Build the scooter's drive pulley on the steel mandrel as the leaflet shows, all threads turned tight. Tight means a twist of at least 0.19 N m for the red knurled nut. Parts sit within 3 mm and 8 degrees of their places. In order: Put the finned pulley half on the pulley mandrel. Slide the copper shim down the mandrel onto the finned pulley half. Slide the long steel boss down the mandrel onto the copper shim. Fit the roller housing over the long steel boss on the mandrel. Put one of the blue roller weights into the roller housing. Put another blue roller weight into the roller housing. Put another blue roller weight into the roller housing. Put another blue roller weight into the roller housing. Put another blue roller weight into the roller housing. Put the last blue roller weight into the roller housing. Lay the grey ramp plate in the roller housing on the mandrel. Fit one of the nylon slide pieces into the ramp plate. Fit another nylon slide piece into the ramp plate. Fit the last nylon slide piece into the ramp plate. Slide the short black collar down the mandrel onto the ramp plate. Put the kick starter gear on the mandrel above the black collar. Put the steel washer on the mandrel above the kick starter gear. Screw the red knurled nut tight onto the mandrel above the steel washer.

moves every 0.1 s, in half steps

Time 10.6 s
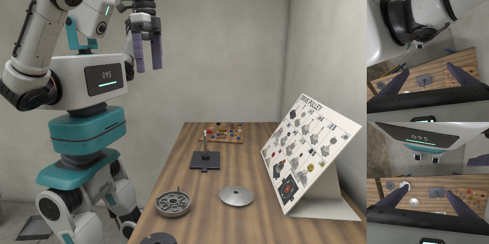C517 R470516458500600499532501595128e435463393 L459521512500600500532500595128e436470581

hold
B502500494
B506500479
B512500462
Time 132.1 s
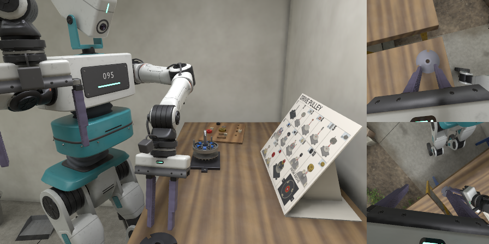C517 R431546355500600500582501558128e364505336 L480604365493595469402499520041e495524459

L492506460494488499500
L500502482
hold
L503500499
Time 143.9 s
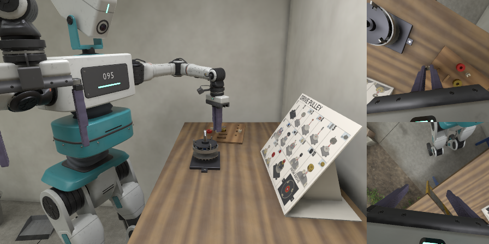C517 R431546355500600500582500558128e364505336 L534596515500600500458500591015e489524576

L443470411500536500500
L440470412500538500500
L440470412499536502500e545496456
L442470413499536502500e550492447
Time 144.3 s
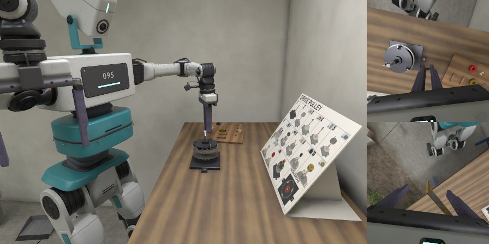C517 R431546355500600500582501558128e364505336 L521589496501600500485500599015e497524569

L442470413499538502500e552492439
L443472414499536502500
L447476420499532502500
L454482433499528502500
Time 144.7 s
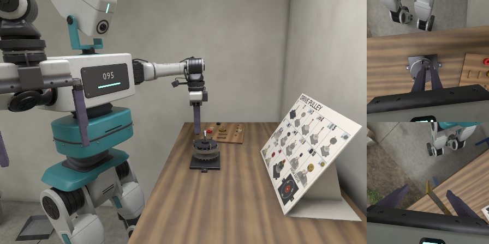C517 R431546355500600500582500558128e364505336 L509583477500600500511500599015e509523554

L472500458499518502500
L490518486
L498516499
hold
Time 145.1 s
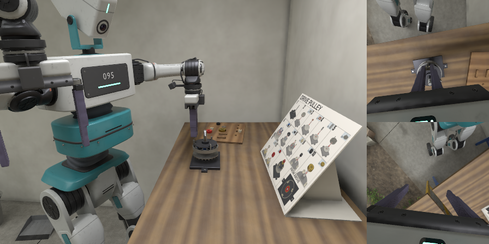C517 R431546355500600500581500558128e364505336 L506585474500600500517500599015e512524549

L501500498
hold
hold
L500504500
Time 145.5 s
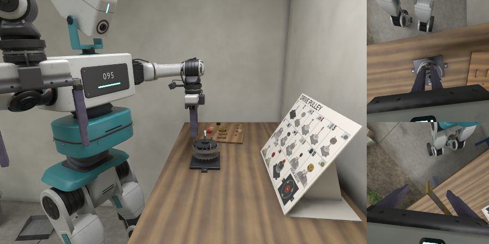C517 R431546355500600500582500558128e364505336 L506585474500600500516500599015e512524549

L500506500
L500508500
L500510500
L500510500
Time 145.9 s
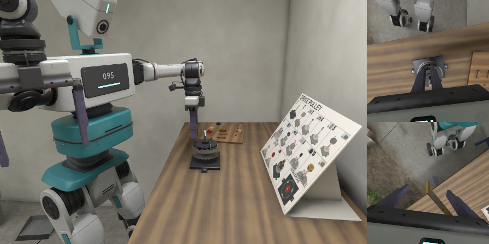C517 R431546355500600500582500558128e364505336 L506587474500600500516500599015e512524549

L500510500
L500510500500502500500
L500510500500504500500
L500510500
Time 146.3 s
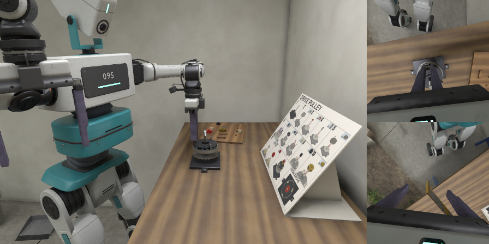C517 R431546355500600500582500558128e364505336 L506589474499600500518500598015e511525549

L500510500
L500508500
L500508500
hold
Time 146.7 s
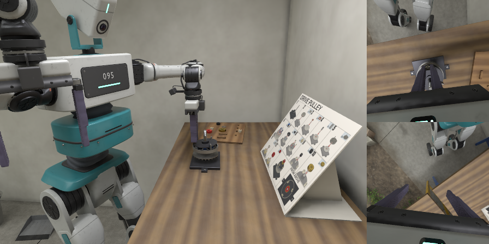C517 R431546355500600500582500558128e364505336 L506591474500600500518500598015e511526549

L499504502500502500500
L499500502500500500500
hold
hold
hold
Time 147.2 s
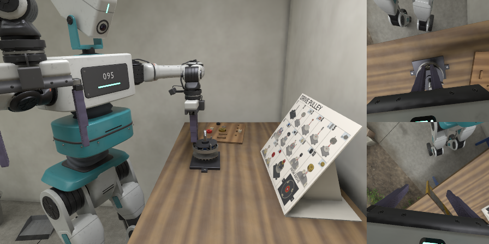C517 R431546355500600500582500558128e364505336 L506591474500600500518500598015e511526549

hold
hold
L500494500
L500488500
L500482500
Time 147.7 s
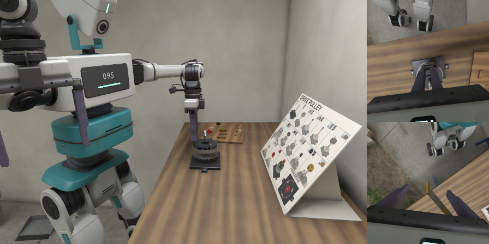C517 R431546355500600500582500558128e364505336 L506589474500600500518500598015e511525549

L500480500
L500482500
L500486500
L500492500
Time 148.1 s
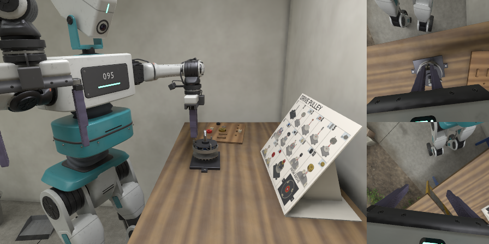C517 R431546355500600500582500558128e364505336 L506586474500600500518500598015e511524549

hold
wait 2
L501504498500498500500
L501508498500496500500
L500510500500496500500
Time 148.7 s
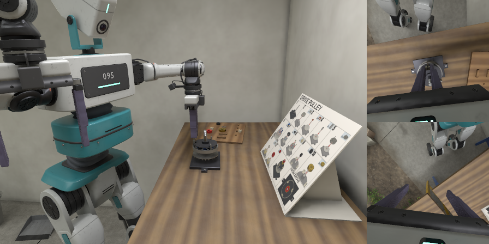C517 R431546355500600500582500558128e364505336 L506586474500600500517500599015e512524549

L500510500
L500510500500498500500
L500510500
L500508500500502500500
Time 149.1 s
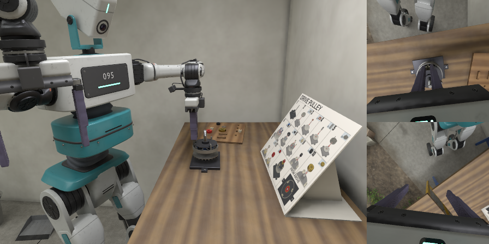C517 R431546355500600500582500558128e364505336 L506589474500600500515500599015e511525549

L501508503500506500500
L501510503
L501510503500504500500
L500510500
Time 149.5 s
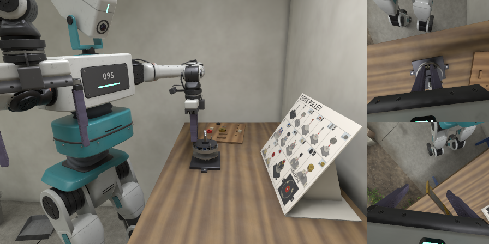C517 R431546355500600500582500558128e364505336 L506590474500600500518500598015e511526549

L500508500
L500504500
hold
hold
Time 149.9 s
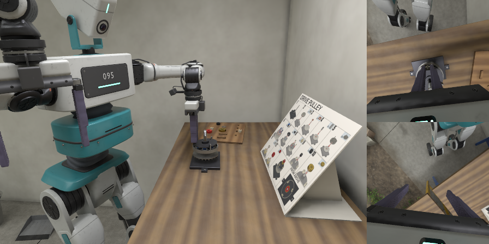C517 R431546355500600500582500558128e364505336 L506592474500600500519500598015e511526549

L501498498500494500500
L499498497500490500500
L499498497500492500500
hold
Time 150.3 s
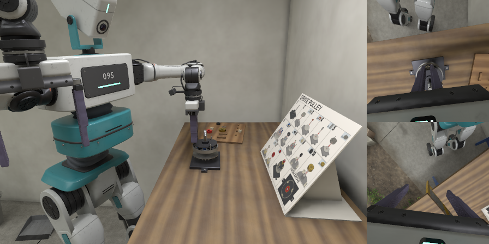C517 R431546355500600500582500558128e364505336 L506591474500600500514500599015e511526549

hold
hold
L500500500500500500510
L500500500500500500505
hold
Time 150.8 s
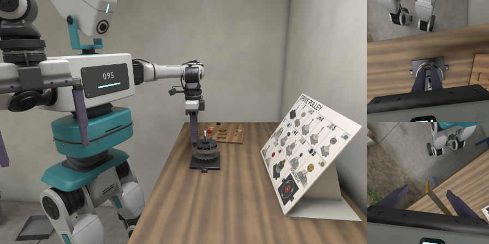C517 R431546355500600500582500558128e364505336 L506591474500600500514500599015e511526549

hold
L500494500
L500482500
L505476516500494500500
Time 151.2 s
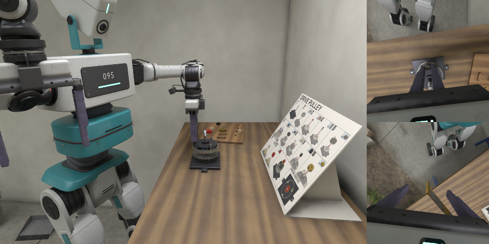C517 R431546355500600500582500558128e364505336 L506589474500600500514500599020e511526549

L514482546500486500500
L524496576500476500504
L528512594500470500500
L530522602500468500500
